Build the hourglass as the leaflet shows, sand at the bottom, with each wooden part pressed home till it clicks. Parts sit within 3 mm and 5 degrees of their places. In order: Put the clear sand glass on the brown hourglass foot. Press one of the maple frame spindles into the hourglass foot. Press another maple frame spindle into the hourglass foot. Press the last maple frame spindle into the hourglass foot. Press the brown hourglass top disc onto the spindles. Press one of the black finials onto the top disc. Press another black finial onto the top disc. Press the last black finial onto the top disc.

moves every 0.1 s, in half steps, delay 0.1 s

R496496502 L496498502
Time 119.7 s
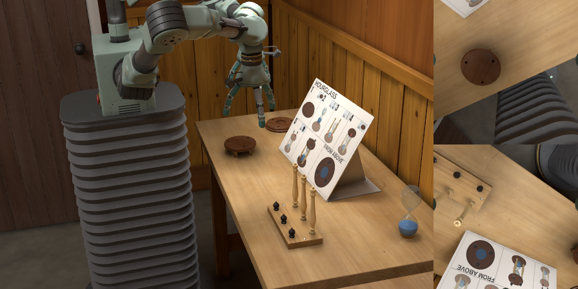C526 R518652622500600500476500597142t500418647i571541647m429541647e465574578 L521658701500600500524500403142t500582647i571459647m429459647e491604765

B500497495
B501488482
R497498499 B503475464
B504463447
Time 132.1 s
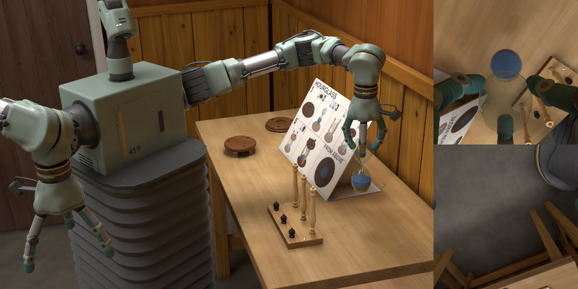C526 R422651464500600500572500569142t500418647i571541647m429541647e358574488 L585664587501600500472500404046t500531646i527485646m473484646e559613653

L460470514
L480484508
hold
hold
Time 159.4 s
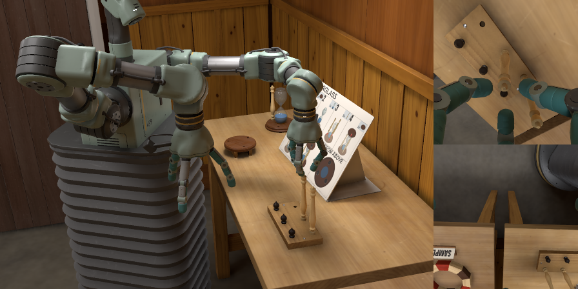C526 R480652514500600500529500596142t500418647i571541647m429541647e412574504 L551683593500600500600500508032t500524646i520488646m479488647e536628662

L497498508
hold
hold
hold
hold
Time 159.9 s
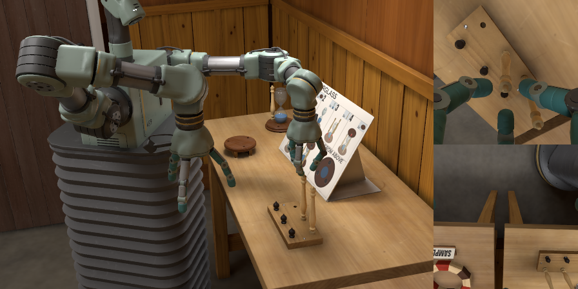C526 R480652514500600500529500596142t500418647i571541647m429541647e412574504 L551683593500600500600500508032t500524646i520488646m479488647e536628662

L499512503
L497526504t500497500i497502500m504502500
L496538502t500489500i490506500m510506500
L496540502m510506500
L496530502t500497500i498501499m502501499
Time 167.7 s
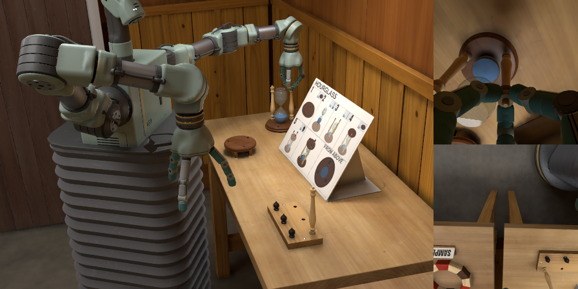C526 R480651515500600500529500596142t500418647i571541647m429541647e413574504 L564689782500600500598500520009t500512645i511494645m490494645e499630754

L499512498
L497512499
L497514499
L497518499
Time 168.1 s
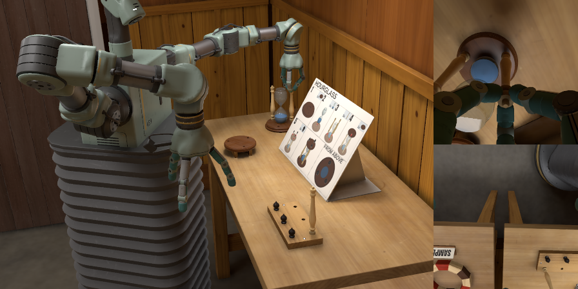C526 R480651515500600500529500596142t500418647i571541647m429541647e413574504 L564690782500600500598500520009t500512645i511494645m490494645e500630754

L498520501501500502500t500473481i467519471m533520470
L498500501500500500500
hold
hold
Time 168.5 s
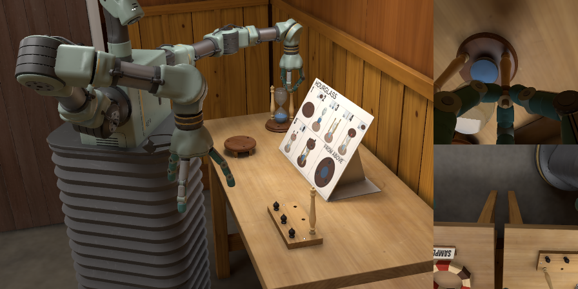C526 R480652514500600500529500596142t500418647i571541647m429541647e413574504 L564691782500600500598500520009t500512644i511494645m490494645e500630754

hold
L497500499
hold
L496500497501500502500t500477485i470517476m530518475
L496498497t500490495i486508492m514508492
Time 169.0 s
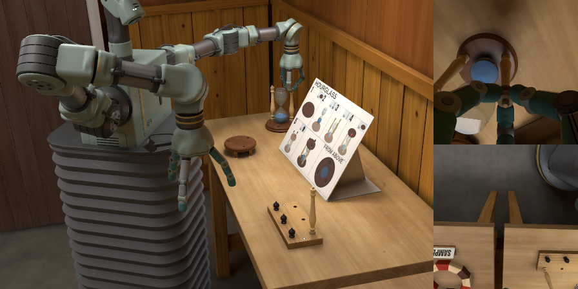C526 R480651515500600500529500596142t500418647i571541647m429541647e413574504 L564691782500600500598500520009t500512644i511494645m490494645e500630754

L496496497t500501500i500500501m500500501
Lt500501500i501499500m499499500
L499496498t500499499i499500499m501500499
L497486499t500499499i500500499m500500499
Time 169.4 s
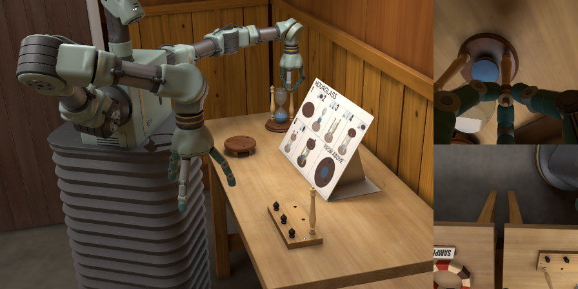C526 R480651515500600500529500596142t500418647i571541647m429541647e413574504 L564690782499600500598501520013t500515645i513493646m488493646e500630754

L496474497t500503499i503498499m497498499
L496460493t500509500i507496500m492495500
L494452485500498500500t500510501i508495501m491495501
L492452462500494500500t500506502i505496502m494497502
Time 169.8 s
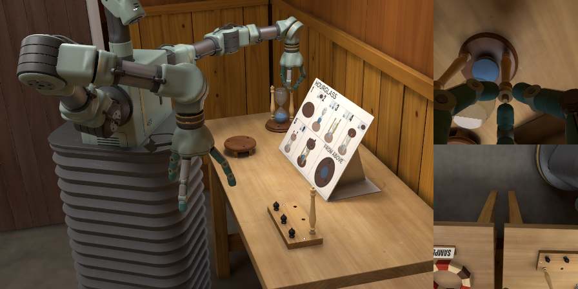C526 R480651515500600500529500596142t500418647i571541647m429541647e413574504 L564687782499600500598501520023t500520645i517491645m484490645e499629754

L488456432500490500500i502498501
L482460399500484500500
L480462373500480500500
L479464358500478500500
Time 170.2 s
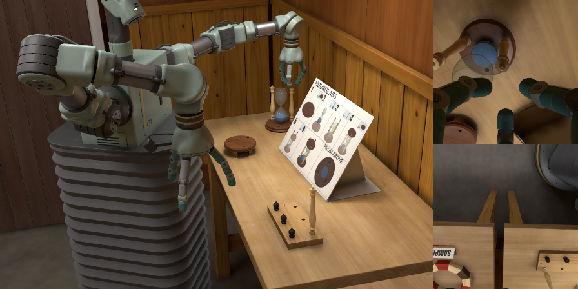C526 R480651515500600500529500596142t500418647i571541647m429541647e413574504 L563681772499600500597501525032t500524646i521488646m480488647e493627758

L479466349500478500500
L479468346498478501500
L483470345498478501500
L484472346498478501500
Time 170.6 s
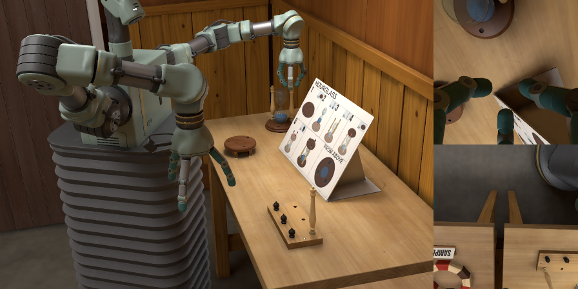C526 R480651515500600500529500596142t500418647i571541647m429541647e413574504 L560676750499600500593501536032t500524646i521488646m480488647e492627759

L488472344499478498500
L488474346500478500500
L490474345500478500500
L492476344498478501500
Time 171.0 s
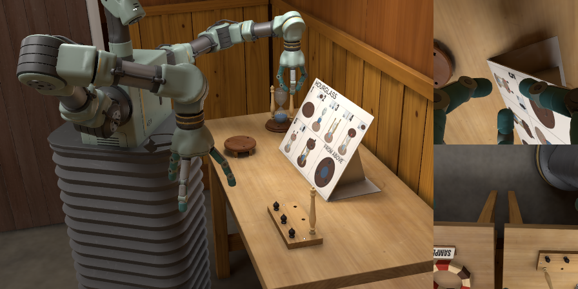C526 R480651515500600500529500596142t500418647i571541647m429541647e413574504 L559673726500600501589500547032t500524646i521488646m480488647e498627755

L495476345497478499500e567492447
L495478345497478499500e575492437
L497480346500478500500e578490428
L499482345500478500500
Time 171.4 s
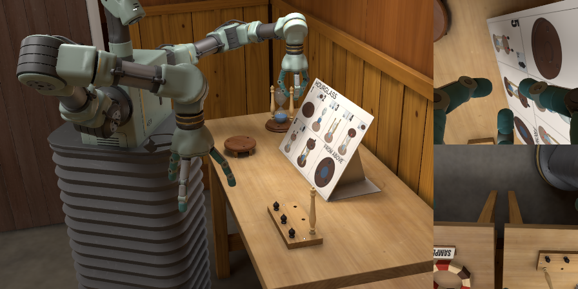C526 R480651515500600500529500596142t500418647i571541647m429541647e413574504 L558669703500600500583500556032t500524646i521488646m480488647e508625747

L499484345500478500500
L501484344500478500500
L501488344500478500500
L504490345497478499500
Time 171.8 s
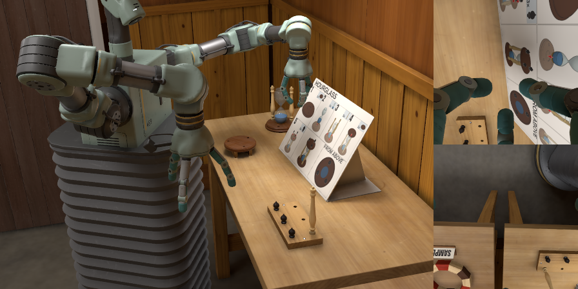C526 R480652515500600500529500596142t500418647i571541647m429541647e413574504 L559667679500600500576500565032t500524646i521488646m480488647e520624733

L504494345497478499500
L502498346497478499500
L502502346500478500500
L502506346500478500500
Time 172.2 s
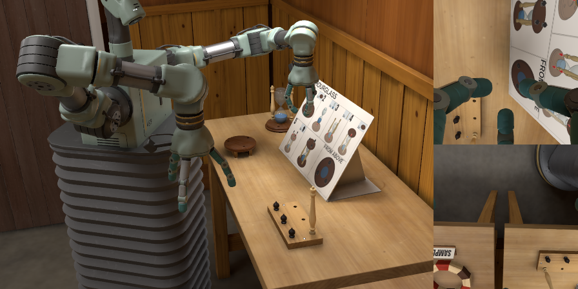C526 R480652515500600500529500596142t500418647i571541647m429541647e412574504 L560667656500600500567500574032t500524646i521488646m480488647e530625715

L501508344500478500500
L497512346499478498500
L496516347499478498500
L494522348499478498500
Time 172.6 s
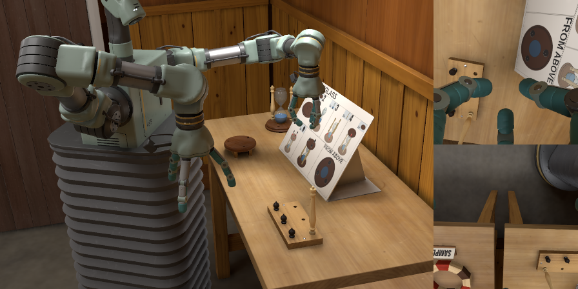C526 R480652514500600500529500596142t500418647i571541647m429541647e412574504 L560668632499600500558500581032t500524646i521488646m480488647e536626693

L492524349499478498500
L490530350499478498500
L487532352500478500500
L483536353499478498500
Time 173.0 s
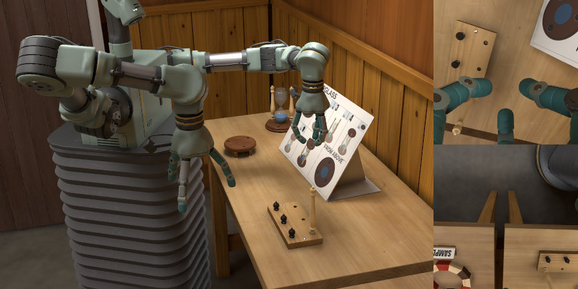C526 R480652514500600500529500596142t500418647i571541647m429541647e412574504 L559672609500600500549500587032t500524646i521488646m480488647e537629671

L481538354499478498500
L479540362499478498500
L478540374499480498500e457508365
L480534400497484499500e461504390
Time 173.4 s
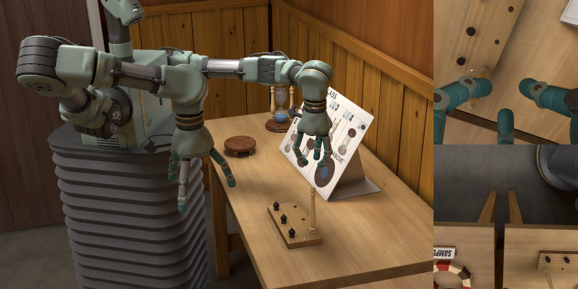C526 R480652514500600500529500596142t500418647i571541647m429541647e412574504 L557679586500600501538499592032t500524646i521488646m480488647e532632649

L485526427497488499500
L490514458
L493508481
hold
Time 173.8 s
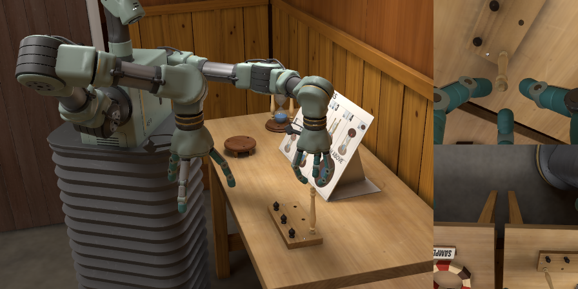C526 R480652514500600500529500596142t500418647i571541647m429541647e413573504 L555683575500600500532500595032t500524646i521488646m480488647e528632640

hold
hold
hold
hold
hold
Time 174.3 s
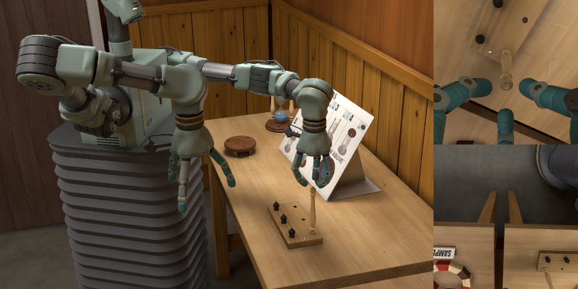C526 R480652514500600500529500596142t500418647i571541647m429541647e413573504 L554683574500600500532500595032t500524646i521488646m480488647e528632640

L499498507
hold
L500498509
hold
hold
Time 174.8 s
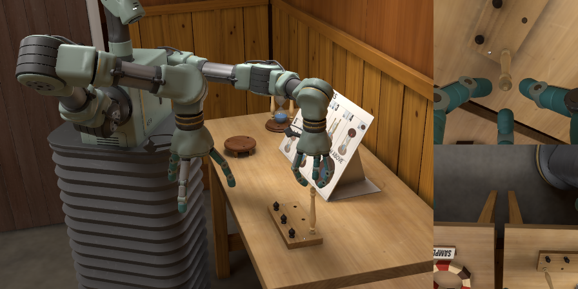C526 R480652514500600500529500596142t500418647i571541647m429541647e413573504 L555683575500600500532500595032t500524646i521488646m480488647e529632640

hold
L495510503
L495524503t500496500i497502500m504502500
L495536503t500488500i490506500m510506500
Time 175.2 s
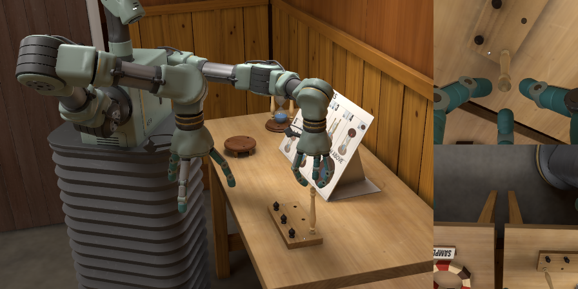C526 R480652514500600500529500596142t500418647i571541647m429541647e413573504 L554685575500600500532500595031t500523646i520488646m480488647e529633640

L495540503t500488500m510506500
L496530502t500497499i496502498m504503498
Lt500487494i484510491m517510490
Lt500478487i473516480m528516479
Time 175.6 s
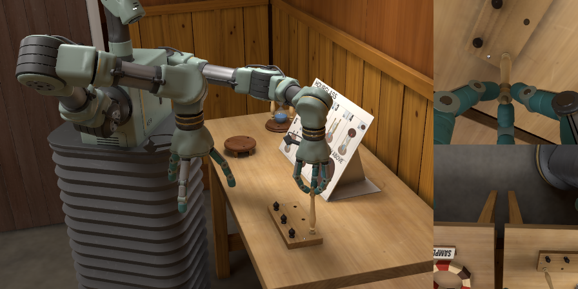C526 R480652514500600500529500596142t500418647i571541647m429541647e413573504 L554690575500600500532500595012t500514646i513493645m488494645e528636641

Lt500470480i465520470m535519470
Li465520469
Li464520469m534518470
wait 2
L497488504
